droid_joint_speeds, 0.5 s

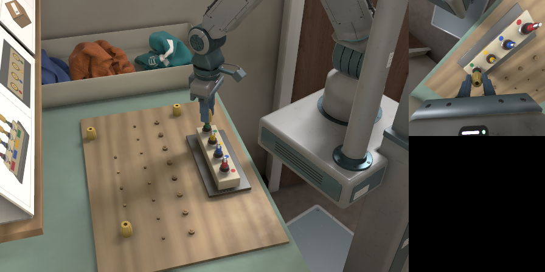R joints -99 32 -53 130 44 38 163, 273 306 113, -1 0 -100, -51 86 1, 24. Torso joints 517. Base. Camera -543 916 867, 63 -46 -63, -59 -81 0

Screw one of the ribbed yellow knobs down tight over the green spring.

[-0.06, 0.05, -0.09, -0.01, 0.07, 0.06, 0.05, 0.64, -0.001, 0.000, 0.000, 0.000]
